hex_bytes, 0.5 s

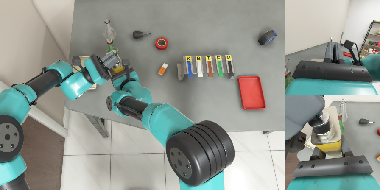R -100 867 437, -45 38 81, 88 1 48, 42. L -104 757 432, 81 -37 46, 49 1 -87, 6. Camera 1027, 0 93 36, 100 0 0

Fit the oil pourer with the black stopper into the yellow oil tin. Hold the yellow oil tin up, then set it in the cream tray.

800800800800800800A9D79B7FD7DC800800800FFF
